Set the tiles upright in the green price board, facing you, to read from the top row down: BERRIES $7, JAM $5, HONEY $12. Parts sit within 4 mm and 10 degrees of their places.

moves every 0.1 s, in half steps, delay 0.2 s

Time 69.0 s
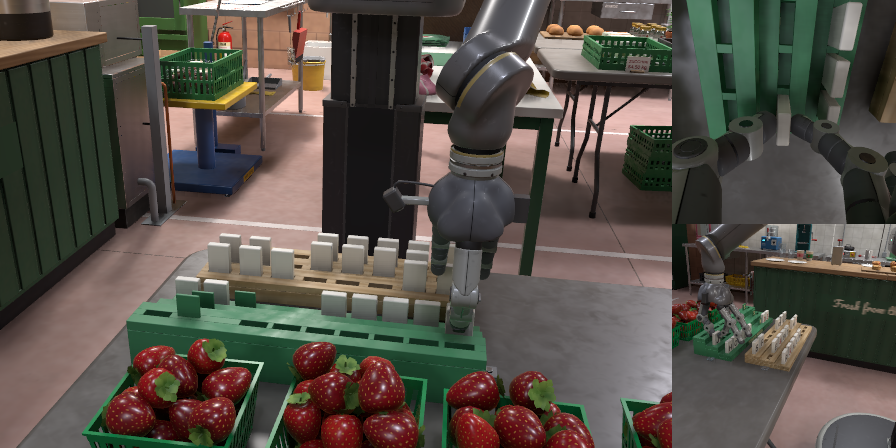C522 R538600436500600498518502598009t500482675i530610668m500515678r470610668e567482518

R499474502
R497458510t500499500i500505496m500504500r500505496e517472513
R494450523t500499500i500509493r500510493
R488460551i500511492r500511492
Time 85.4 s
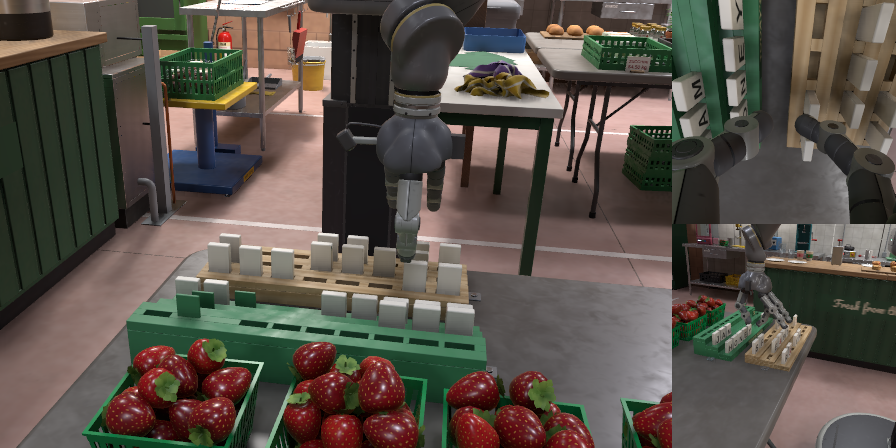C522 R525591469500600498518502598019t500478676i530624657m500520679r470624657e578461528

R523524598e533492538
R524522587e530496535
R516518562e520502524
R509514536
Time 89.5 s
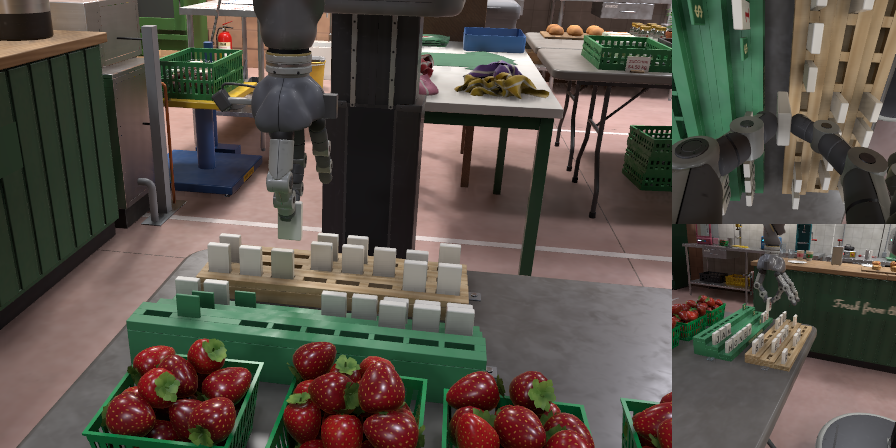C522 R478578471500600499518501598008t500483676i530612667m500514678r470613666e549454513

R406482449
R407486448
R412508451
R424540459
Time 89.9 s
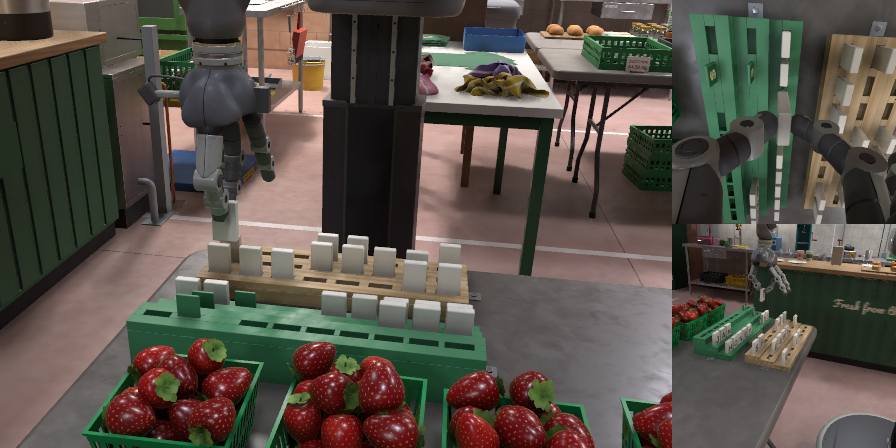C522 R459575461500600499518501598008t500483676i530612667m500514678r470613666e535457508

R450568472
R479584486
R497578497e489558495
R502554501
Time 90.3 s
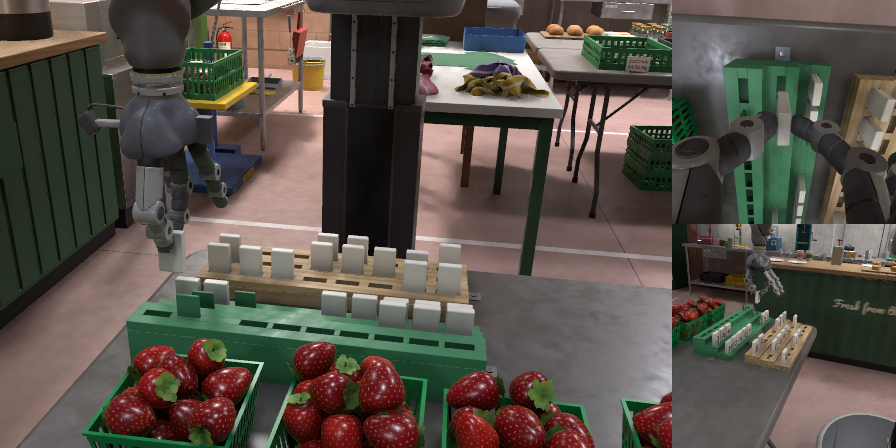C522 R445587453500600499518500598008t500483676i530612667m500514678r470613666e517472503

R502528501
R502510501
hold
hold
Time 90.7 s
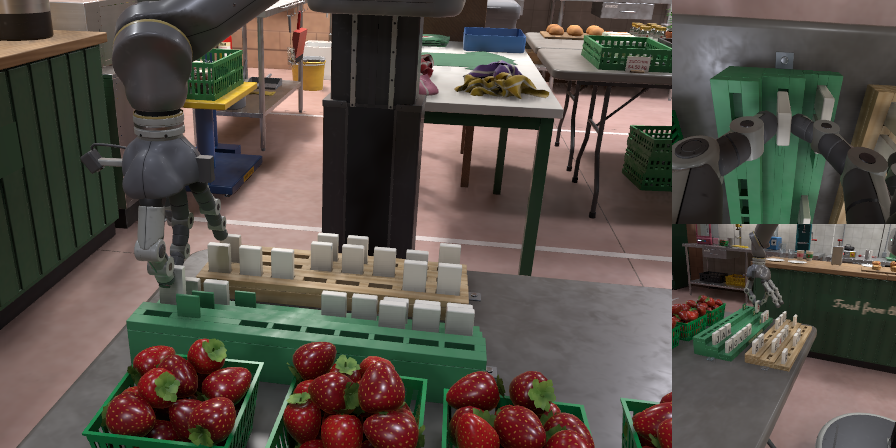C522 R445595453500600499518501598008t500483676i530612667m500514678r470613666e516478503

hold
R500504500
R500510500
R499514502
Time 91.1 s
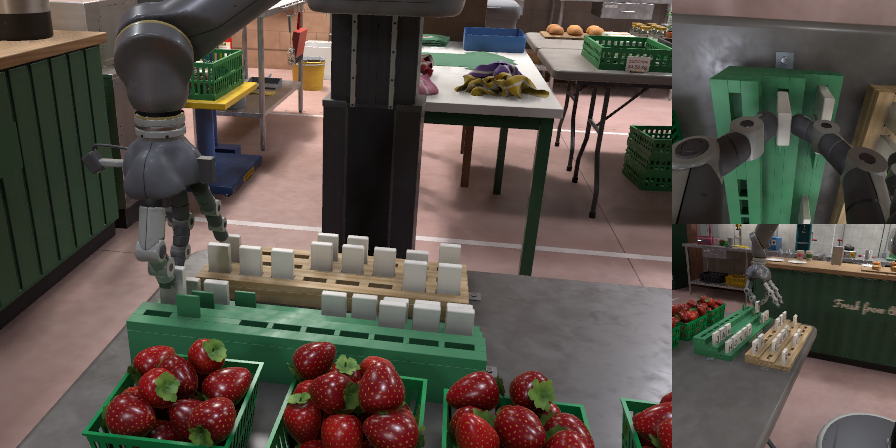C522 R445595453500600498518502598008t500483676i530612667m500514678r470613666e516478503

R500516500
R500516500
R500512500
R499506502
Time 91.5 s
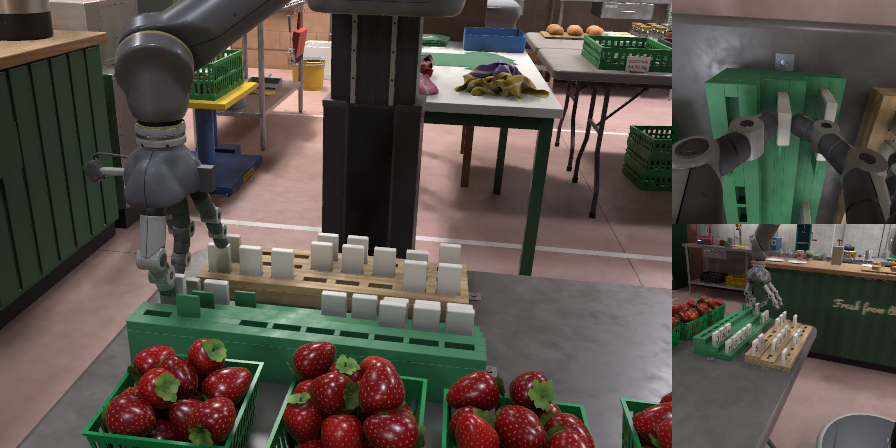C522 R445598453500600498518502598008t500483676i530612667m500514678r470613666e516480503

hold
hold
R500500500
Ri500499501m500497499r500499500
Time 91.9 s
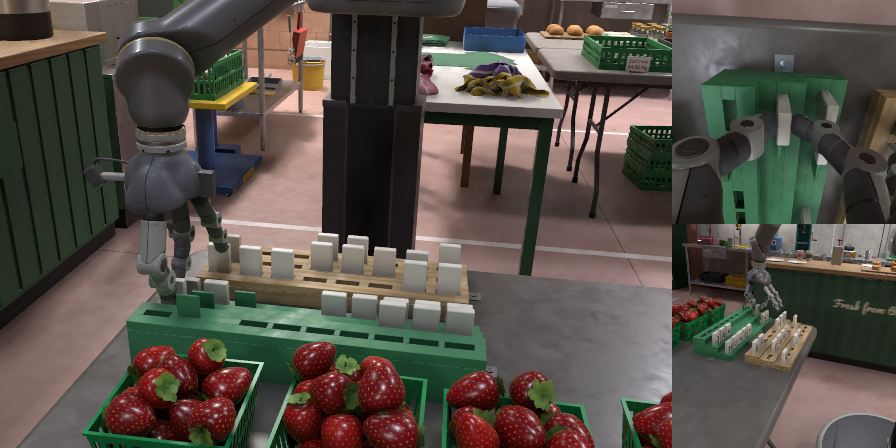C522 R445600453500600498518502598008t500483676i530612667m500514678r470613666e515481503

R500502500t500501500i500499500m500499500
Rt500499500i500500499m500501500r500501500
R500500500t500497500i500501499m500502500
R500496500t500496500m500503500
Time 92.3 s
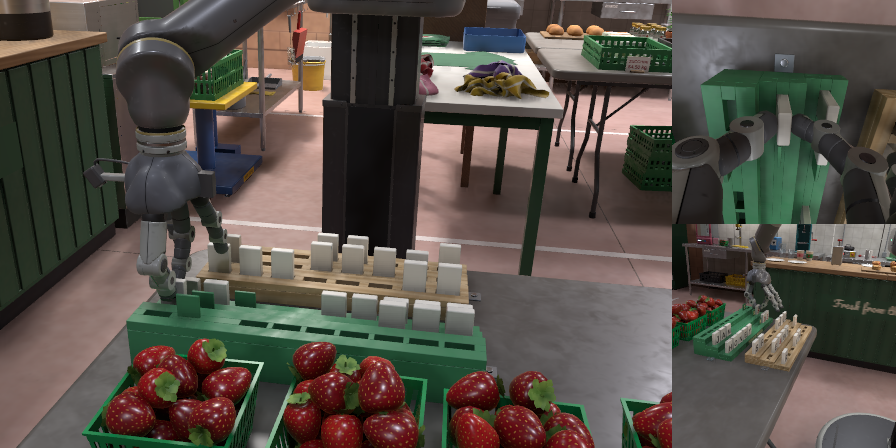C522 R445600453500600498518502598009t500483676i530610668m500515679r470613666e515481503

R500486500t500496500i500501500m500504500
R502474501t500498500i500504498r500503498
R509456506t500499500i500508494r500507494
R523448515i500509493
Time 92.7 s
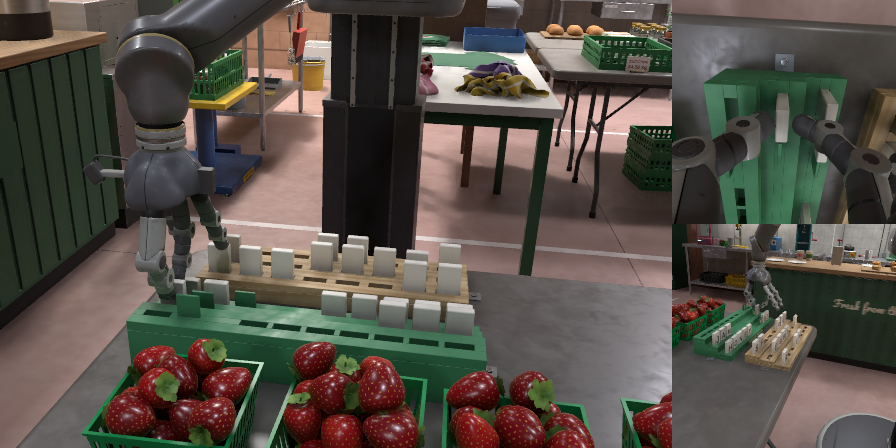C522 R445597453500600498518502598017t500479676i530613666m500519679r470614666e516479503

R550462530i500508494r500508493
R574484547i500506496
R587500555
R588508557i500501499e582476518
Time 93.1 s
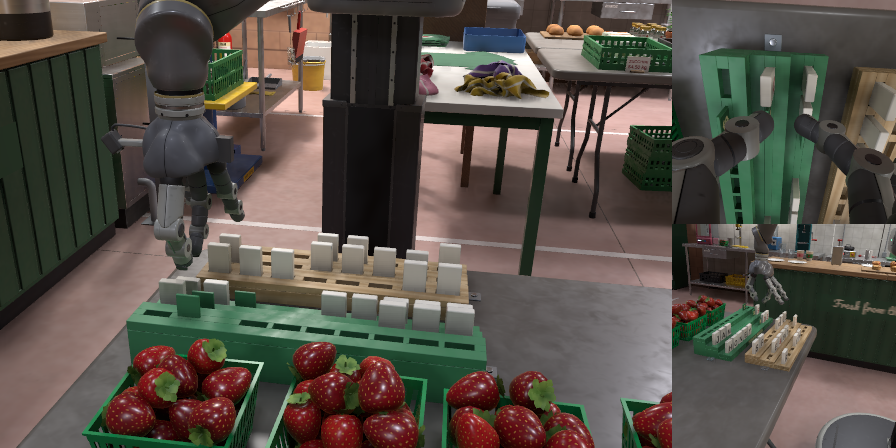C522 R453589458500600498518502598018t500479676i530622659m500520679r470618663e523470504

R588512557502500499500r500505496
R590514558
R590514558i500503497r500503497
R588514557504500501500i500503497
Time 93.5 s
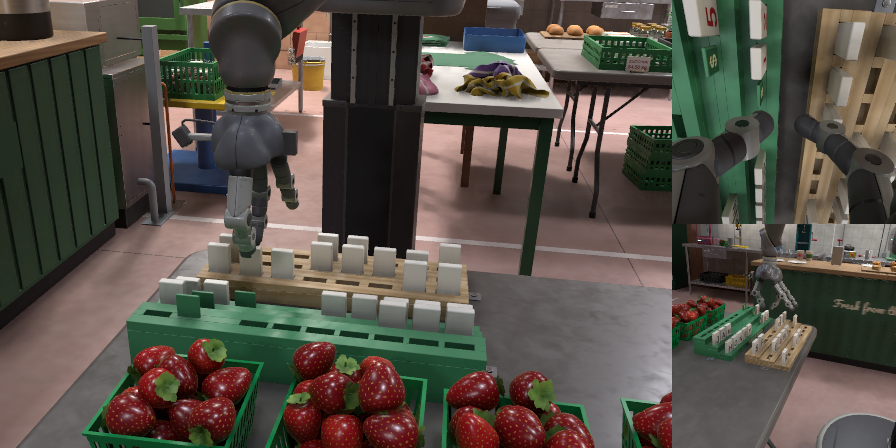C522 R472591470500600498518502598018t500479676i530622659m500520679r470623659e541463508

R589514555
R589514555502500499500i500503497
R581514553e561492535
R570514546
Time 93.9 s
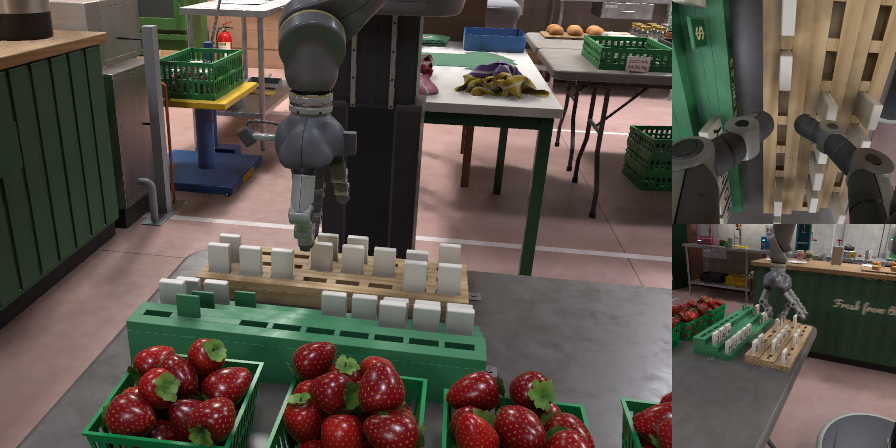C522 R495595485500600499518501598018t500479676i530622659m500520679r470625657e560458517

R549512532
R530510519m500500499
R512508508
R501502502
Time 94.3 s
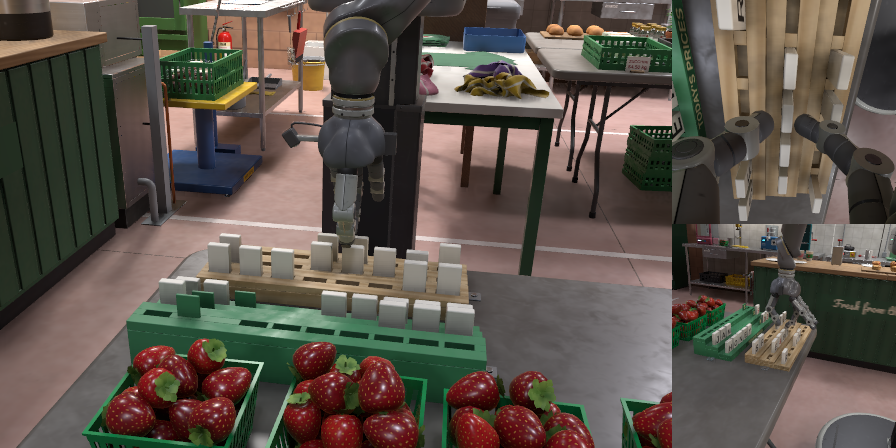C522 R506597492500600499518501598018t500479676i530622659m500520679r470625657e568458522

hold
hold
R500512500
R500526500
R500528500
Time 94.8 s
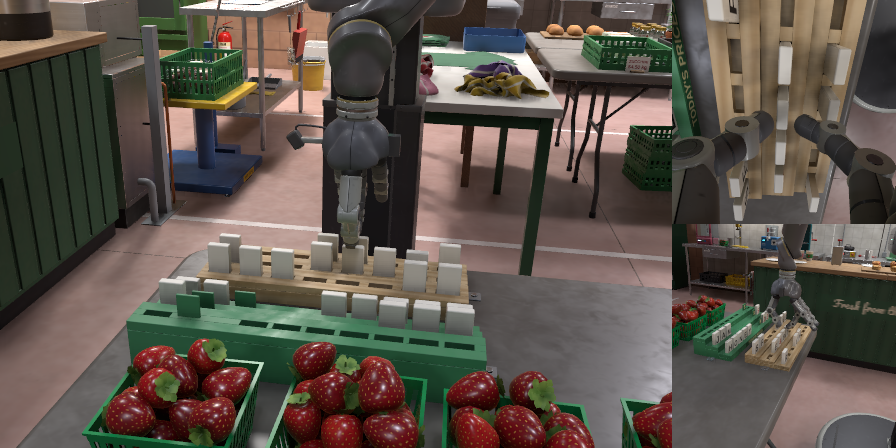C522 R507597492500600500518500598018t500479676i530622659m500520678r470625657e569458522

R500522500
R499516502
R500510500
hold
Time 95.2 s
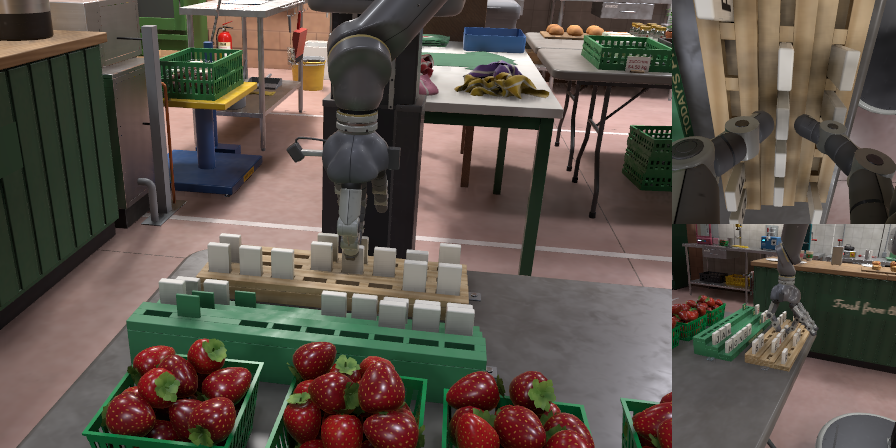C522 R507603492500600500518500598018t500479676i530622659m500520678r470625657e568463521

hold
Rt500504500i500503497m500497500
Rt500505500m500496500
Rt500505500
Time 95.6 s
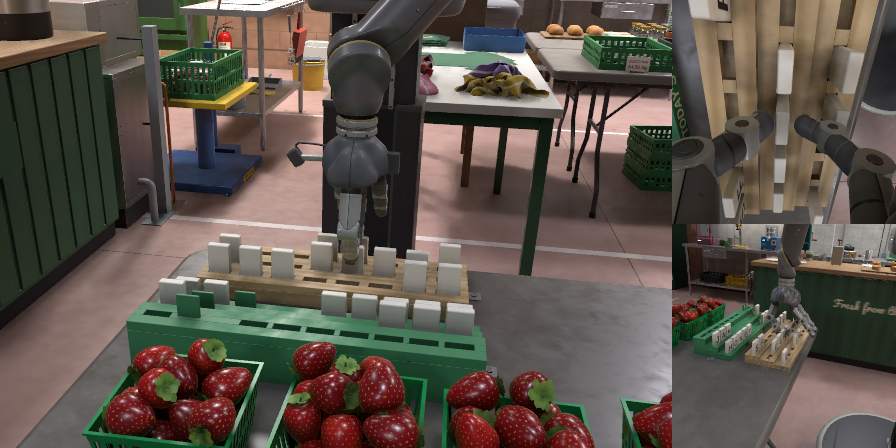C522 R507604492500600500518500598017t500479676i530622659m500519678r470625657e568463520

Rt500505500i500503497m500496500
Rt500505500m500496500
Rt500501499i500503497m500498499r500499501
R500498500t500502499i500501499m500496498r500494505
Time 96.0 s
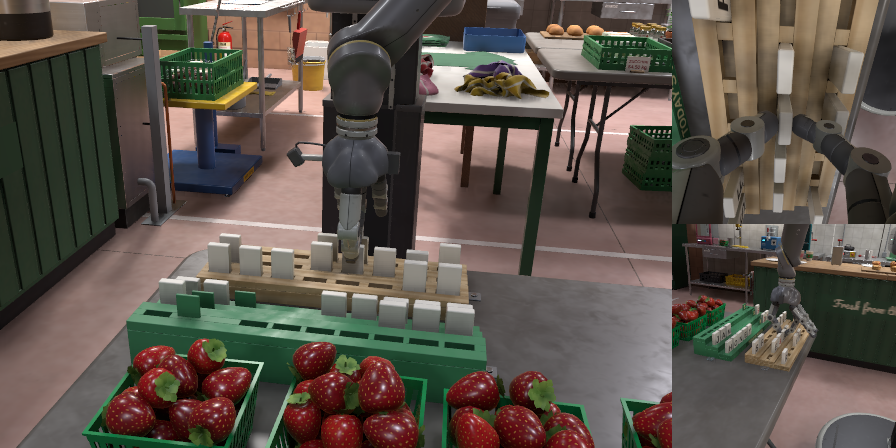C522 R507604492500600500518500598009t500483676i530621660m500516678r470625657e568463520

R500488500t500504499i500499501m500494498r500493506
R500472500t500504499i500498502r500493506
R501444498i500498501r500492506
R502422492e510444524
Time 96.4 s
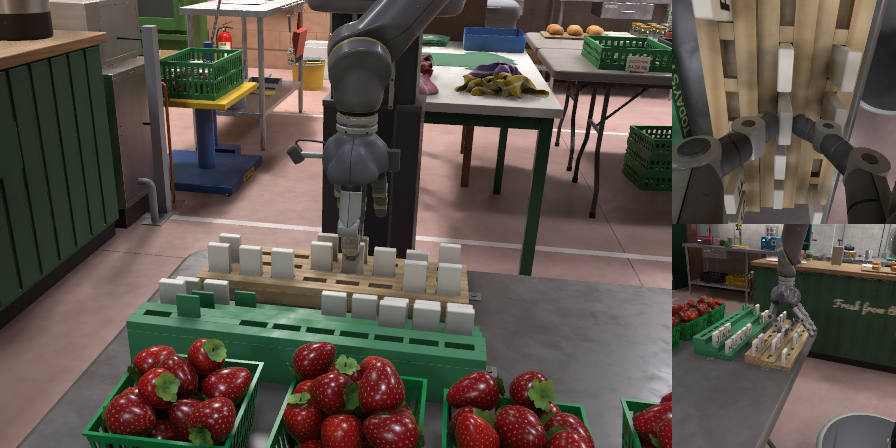C522 R507601492500600500518500598008t500484676i530619662m500516678r470619662e568460521

R512412472i500499501
R522418450i500495504r500497502
R531444425
R539472409i500499501
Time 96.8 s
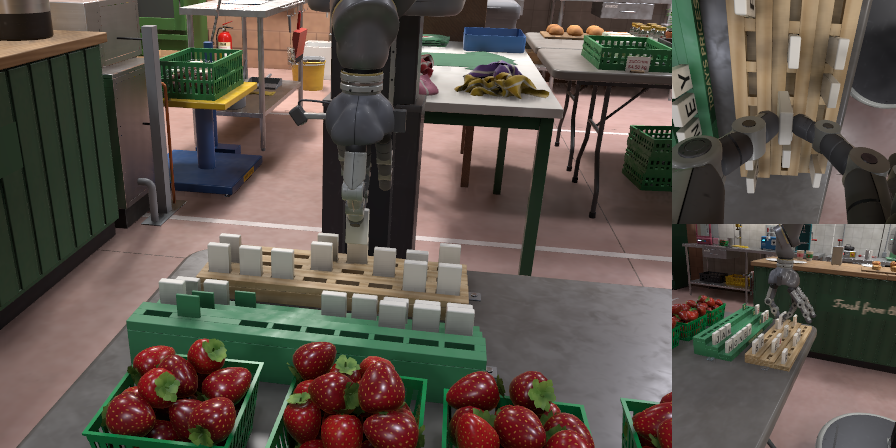C522 R508585488500600499518501598008t500484676i530618663m500516678r470613666e570451525

R541490401i500500499
R542500399
R542502399
R542502399i500497502r500499501
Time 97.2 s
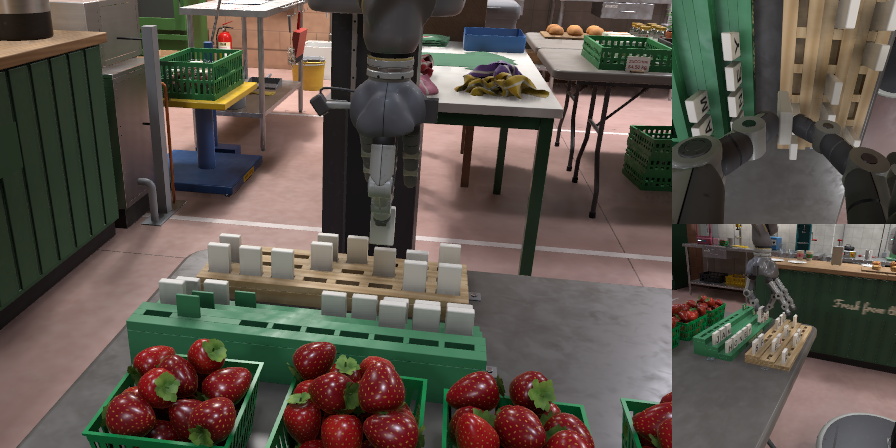C522 R518580466500600500518500598008t500484676i530613666m500516678r470611667e571453525

R543502402e489552478
R541504401
R543506402
R541510401
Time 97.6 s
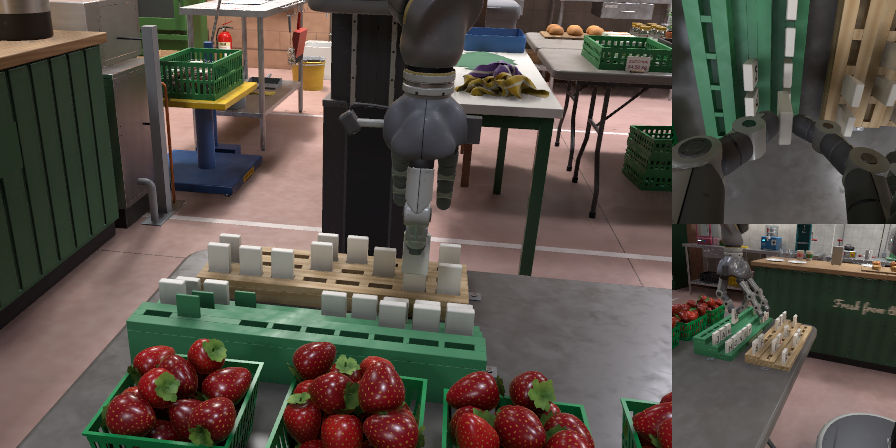C522 R527580444500600501518499598008t500484676i530611668m500516678r470611668e568464520

R536524414
R527538431
R515538461
R506532487
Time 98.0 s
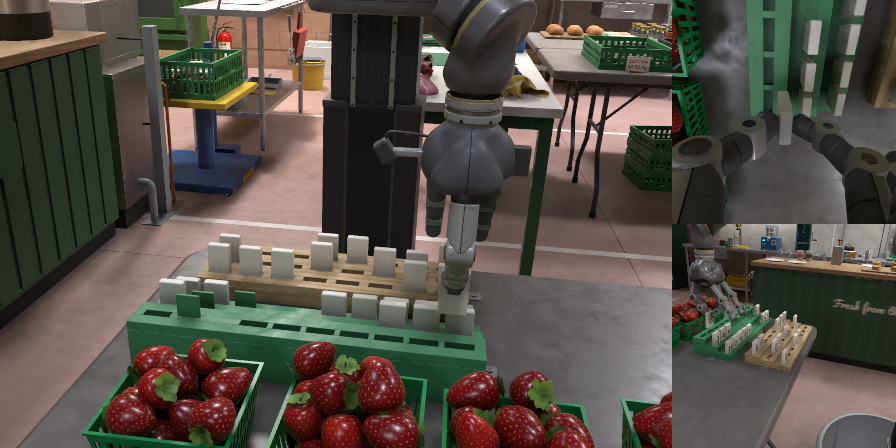C522 R535584427499600501518499598008t500484676i530610668m500516678r470611668e561475515

R502516501
R499504502
hold
hold
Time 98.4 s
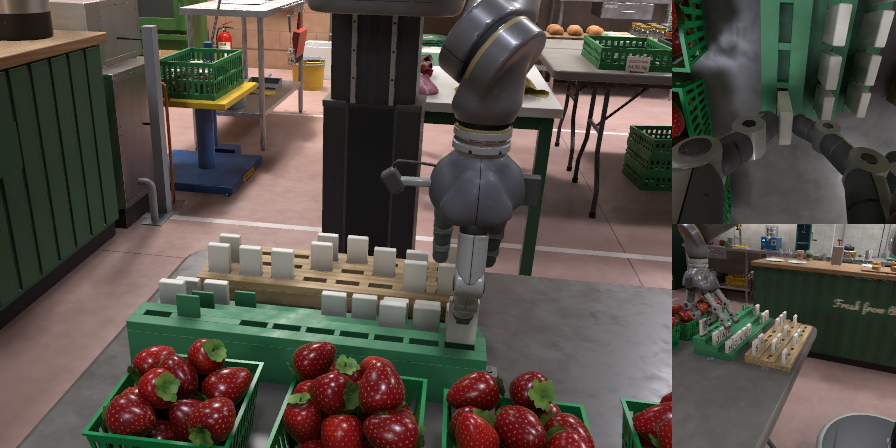C522 R536589424500600500518500598008t500484676i530610668m500516678r470611668e557482512

R500504500
R500508500
R500514500
R500516500
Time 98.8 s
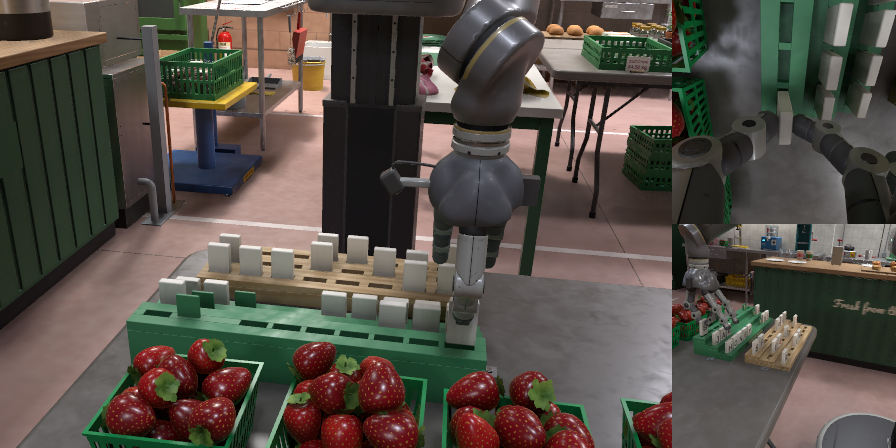C522 R536590424500600500518500598008t500484676i530610668m500516678r470611668e557482512

R498516499
R498514499
hold
hold
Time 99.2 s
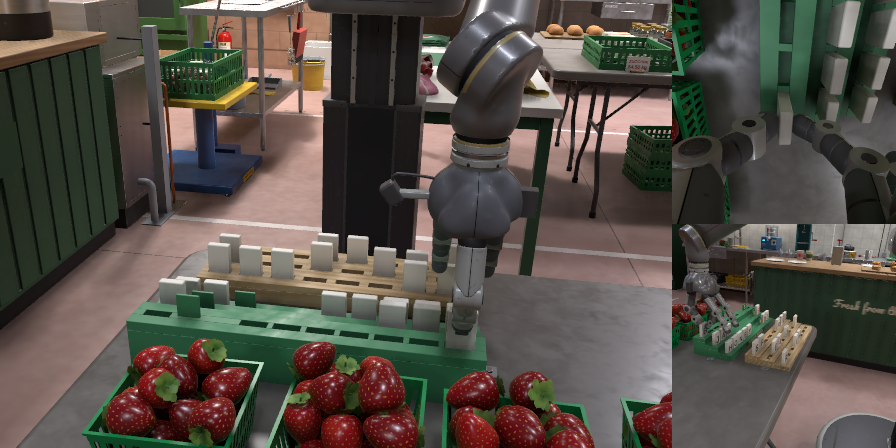C522 R536593424500600500518500598008t500484676i530610668m500516678r470611668e556484512

hold
R500502500t500503499m500496499
Rt500501500m500499500
Rt500499500m500501500
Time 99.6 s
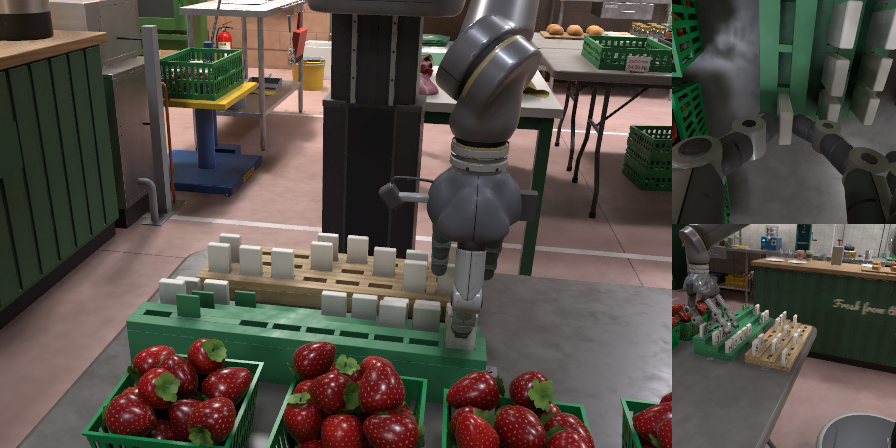C522 R536594424500600500518500598008t500484676i530610668m500516678r470611668e556485512

R499498502t500498500m500502500
R499488502t500496500m500503500
R500476500t500495500m500504500
R498460506t500495500i500502499m500502500r500502499
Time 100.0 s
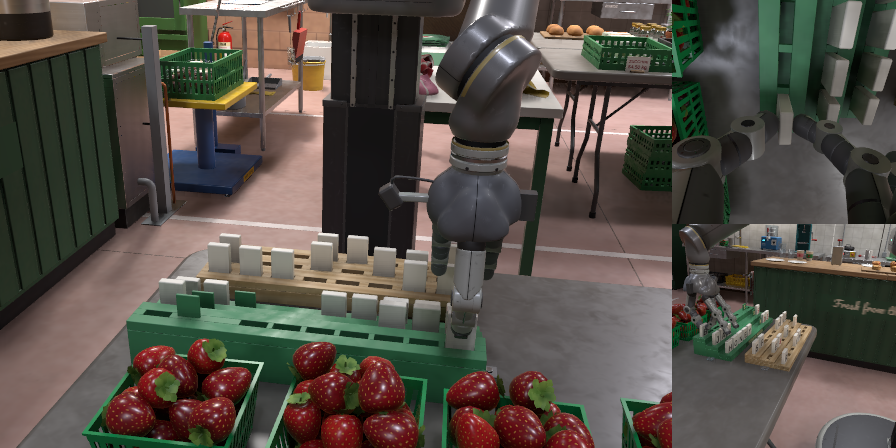C522 R536594424500600500518500598011t500483676i530610668m500517678r470611668e556485512

R497452518i500508495r500508494
R498464545i500510492r500510492
R496486574i500509492r500510492e558452537
R494504590r500507494e563460544
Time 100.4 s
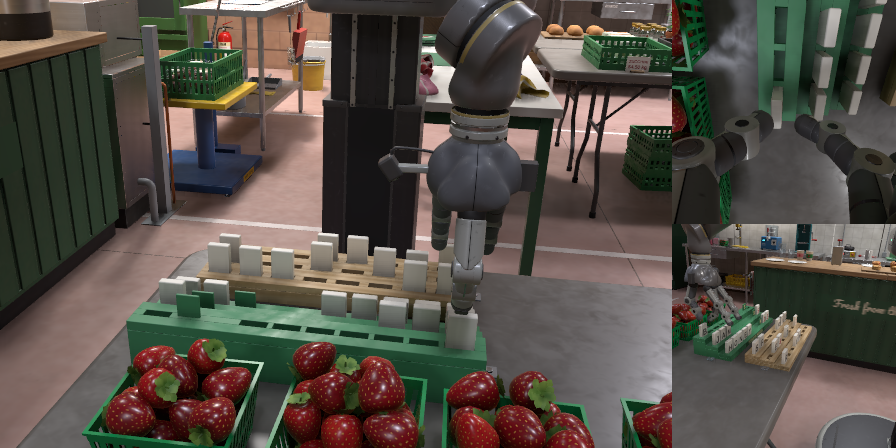C522 R536585426500600499518501598019t500478676i530616665m500520678r470615665e559478513

R493514595i500505496r500504496
R492522597r500502498
R492522597
R492522597499500502500t500501500i500505496
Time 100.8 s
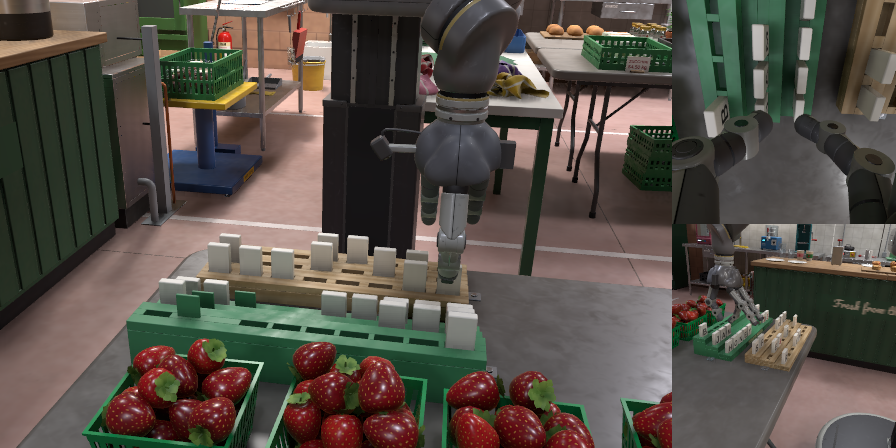C522 R534587446500600499518501598019t500477676i530619662m500520678r470623658e571468522

R492522597
R492522597
R493522593e526486528
R493522587
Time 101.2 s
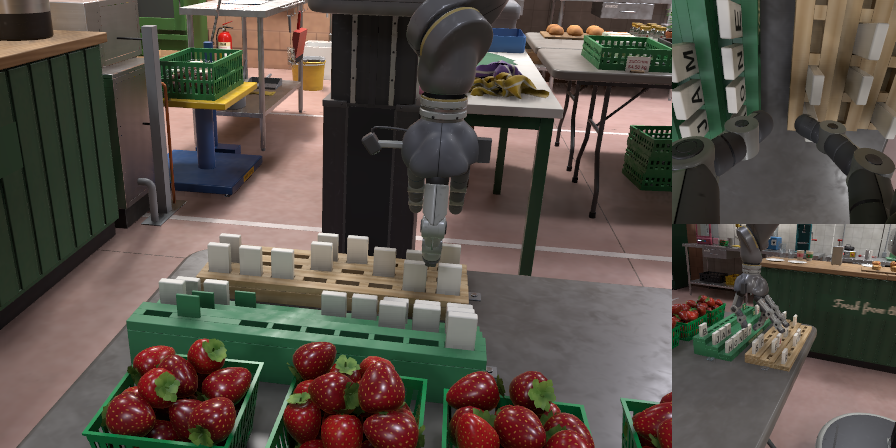C522 R532592470500600498518502598018t500478676i530623659m500520678r470624657e580459531

R496520576
R496516551
R496512530
R498508514
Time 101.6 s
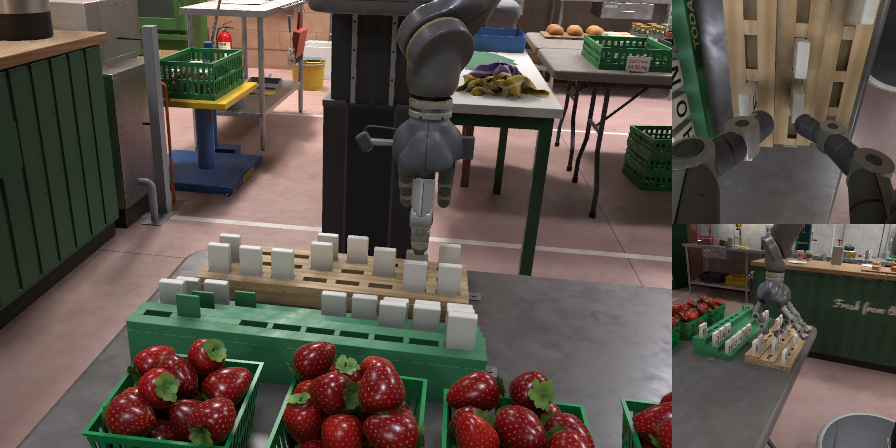C522 R531596486500600498518502598018t500478676i530623659m500520678r470624657e583458534

R499502504500500500500
hold
hold
R501514498
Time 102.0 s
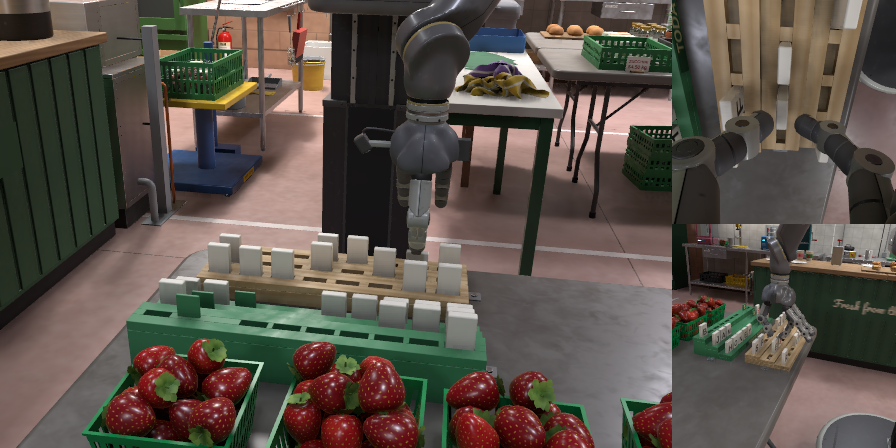C522 R531597488500600498518502598018t500478676i530623659m500520678r470624657e584458535

R501526498
R500528500
R500522500
R500516500
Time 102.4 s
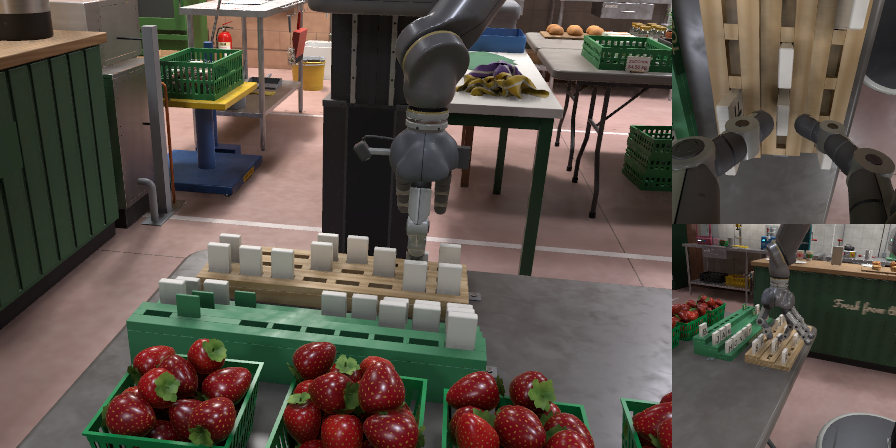C522 R531601488500600498518502598018t500478676i530623659m500520678r470624657e584460534

R500508500
R500504500
hold
hold
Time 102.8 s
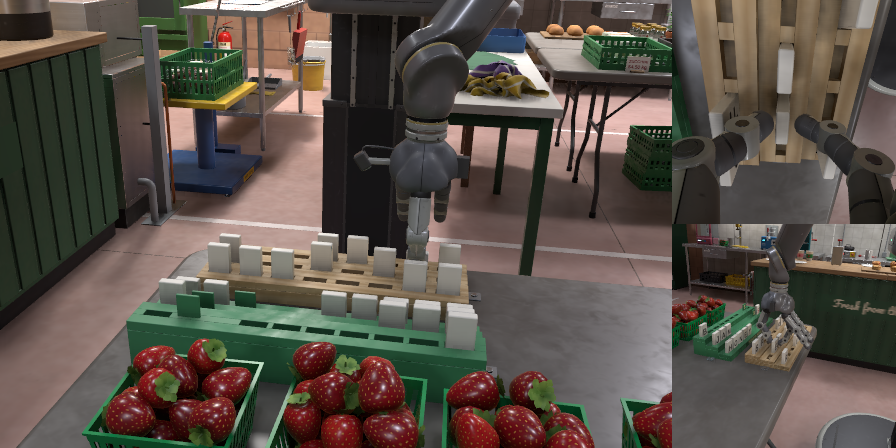C522 R531604488500600498518502598018t500478676i530623659m500520678r470624657e583463533

Rt500505500m500495500
Rt500506500m500494500
Rt500506500m500494500
Rt500506499m500494499
Rt500503499m500496498
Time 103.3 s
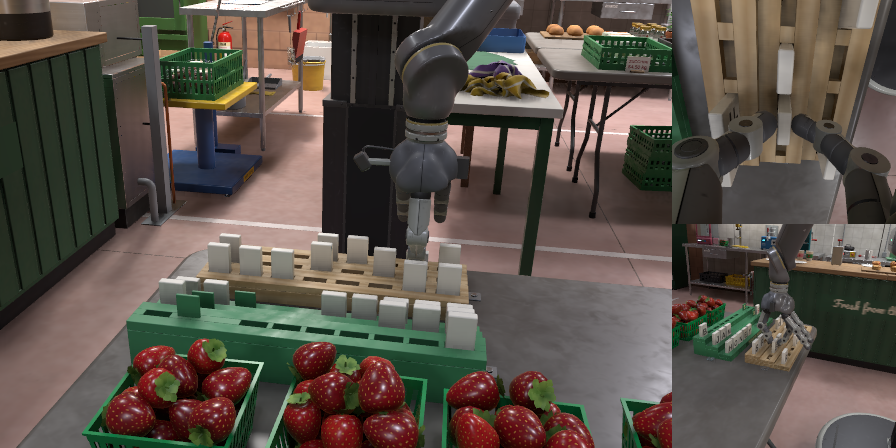C522 R531604488500600498518502598010t500482676i530623659m500516679r470624657e583463533

Rt500503498i500499501m500494497r500495504
R500498500i500497503r500493506
R500488500i500496503r500492506
R500474500i500496503m500495498r500493505
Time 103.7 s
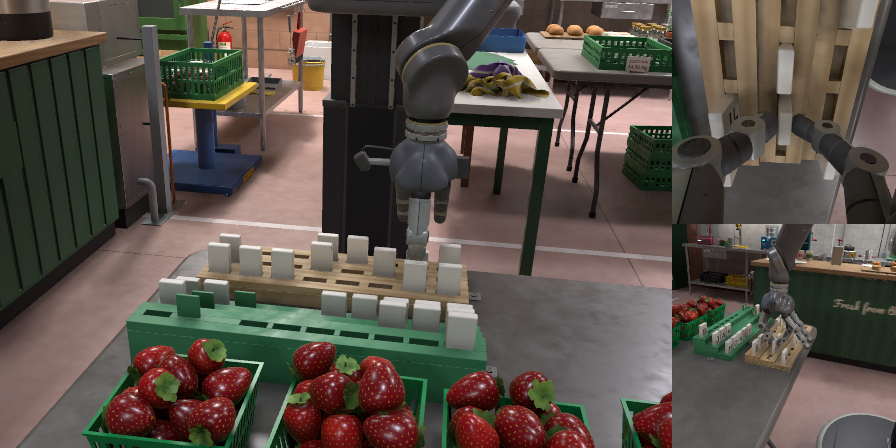C522 R531604488500600498518502598008t500483676i530622660m500515678r470621660e583463533

R500450500i500497502r500493505
R499430496i500495504
R499424475i500494504e496454514
R495432449e491470504
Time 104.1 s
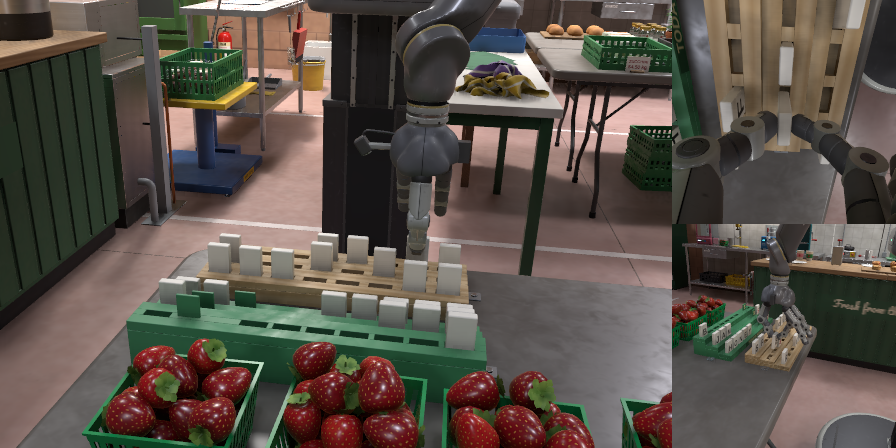C522 R531596488500600498518502598008t500483676i530617663m500515678r470613666e583458534

R492454423e483494485
R490472406i500498501r500499501
R490484400
R491488398
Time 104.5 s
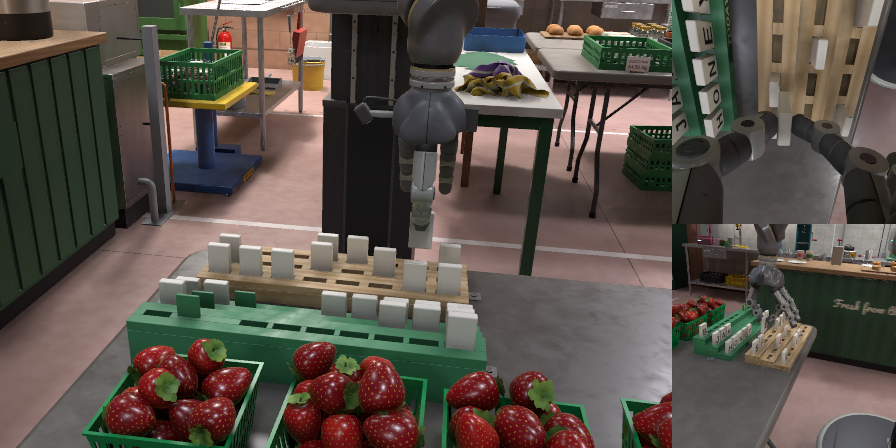C522 R530583475500600498518502598008t500483676i530611667m500515678r470611667e581451535

R491490398
R491490398
R490492400
R490494400
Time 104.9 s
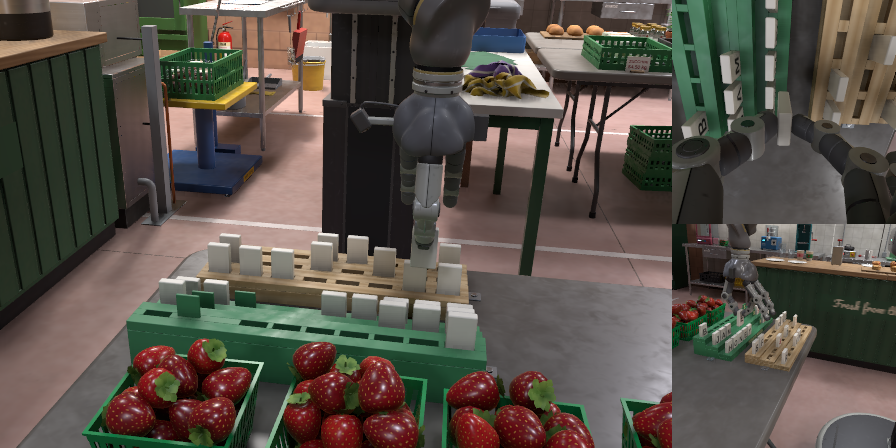C522 R528580450499600499518501598008t500483676i530610668m500515678r470611668e571460523

R491498404
R492508415
R494528445
R499546475
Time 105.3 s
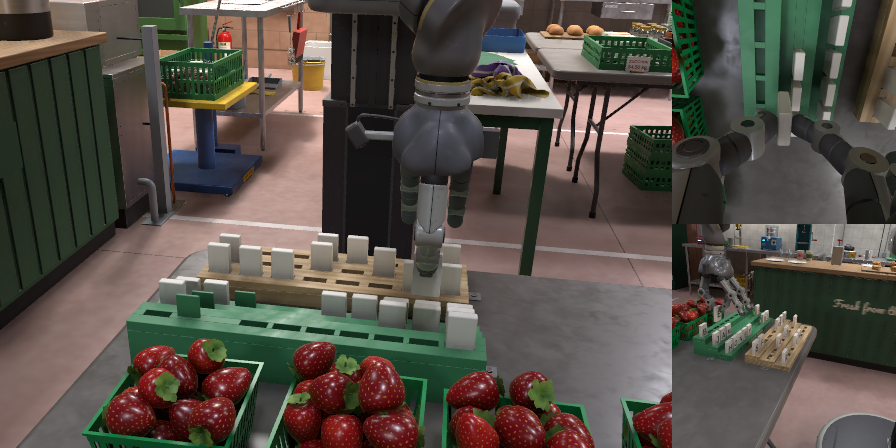C522 R526580431499600499518501598008t500483676i530610668m500515678r470611668e562468516

R502544492
R501530498
R500514500
Re506508502
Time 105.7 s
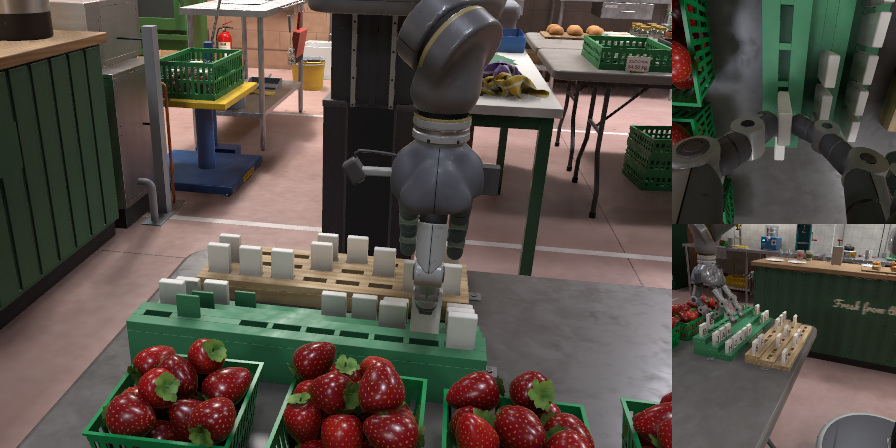C522 R525589426499600499518501598008t500483676i530610668m500515678r470611668e555478511

hold
hold
R500504500
R500510500
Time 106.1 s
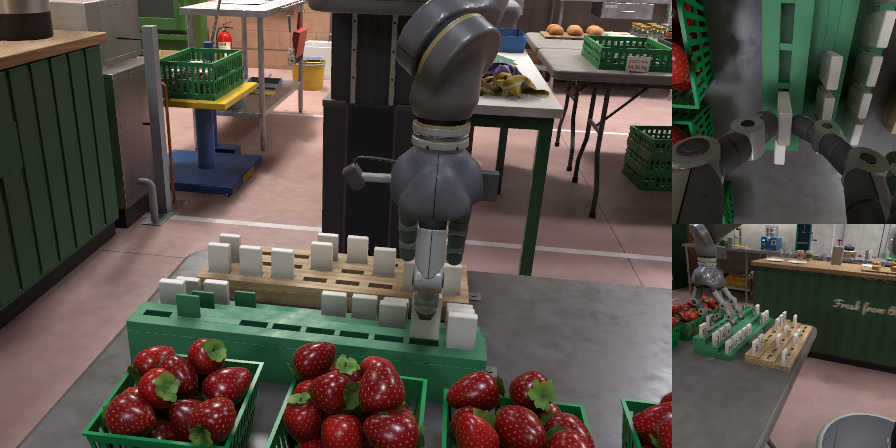C522 R526589426500600498518502598008t500483676i530610668m500515678r470611668e555479512

R500516500
R500516500
R499516502
R499512502
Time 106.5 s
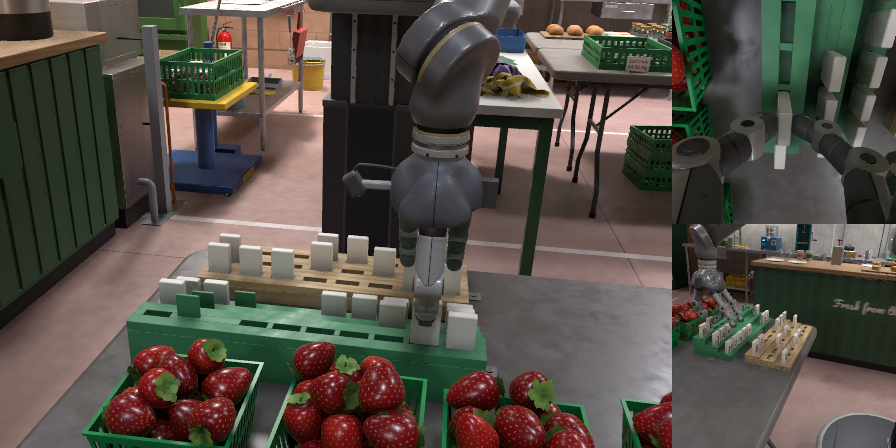C522 R526592426500600498518502598008t500483676i530610668m500515678r470611668e555481511

R498506499
hold
R500500500
hold
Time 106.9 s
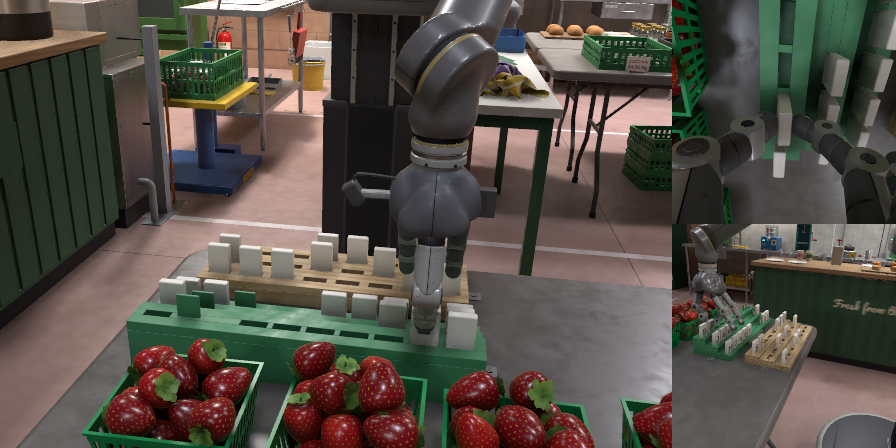C522 R525594426500600498518502598008t500483676i530610668m500515678r470611668e554482511

Rm500496499
R500502500t500501500m500499500
Rt500499500m500501500
Rt500497500m500502500
R500496500t500496500m500503500
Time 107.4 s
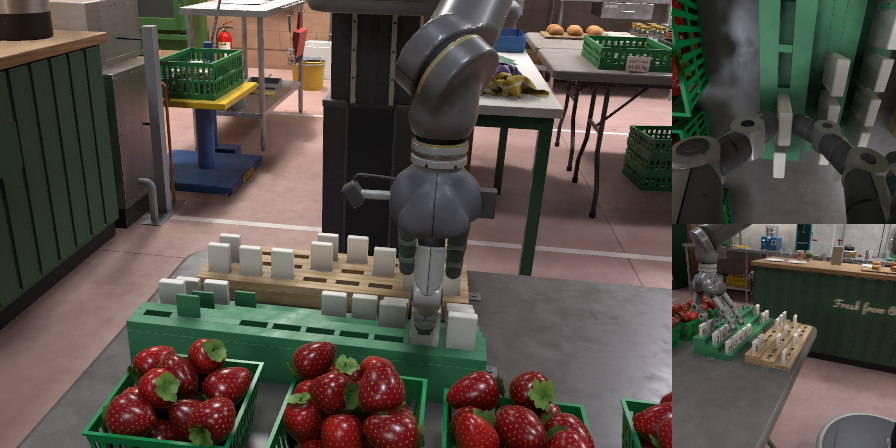C522 R526594426500600498518502598009t500483676i530610668m500516678r470611668e554483511

R500486500t500496500m500504500
R499474502i500504497m500503500r500504497
R502460509i500509494r500509494
R505452520i500511492r500511492
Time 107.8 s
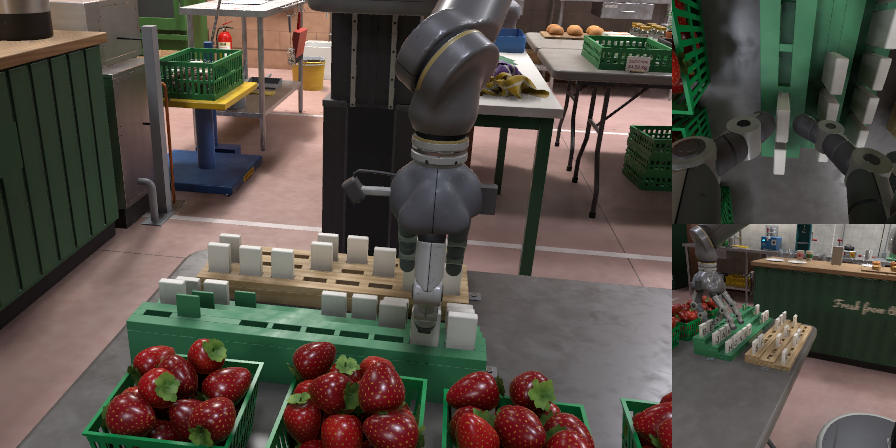C522 R526592426500600498518502598016t500479676i530610668m500519678r470611668e555482511

R513462545i500509493r500509493
R521484574i500506495r500505496
R525502592i500504497r500503497
R528512597i500503498r500502498e562468546
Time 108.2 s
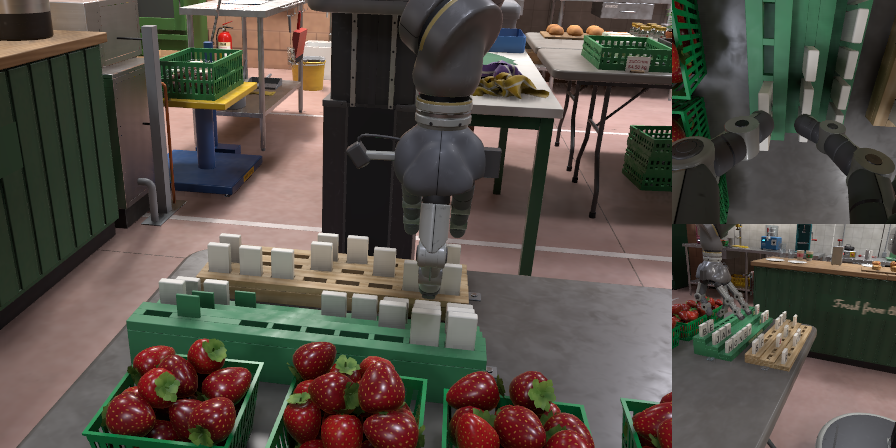C522 R528584433500600498518502598018t500478676i530621660m500520678r470622660e561472515

R526518596r500503497
R526520596504500501500r500504496
R526518594
R526518596
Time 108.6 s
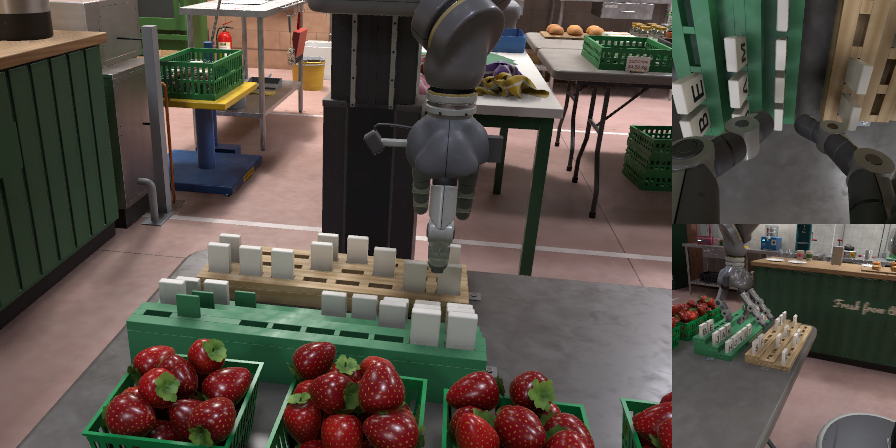C522 R533587454500600498518502598018t500478676i530624657m500520678r470622660e574464525

R526518596r500504496
R526518596502500499500e536484543
R526518594e534488542
R527522592
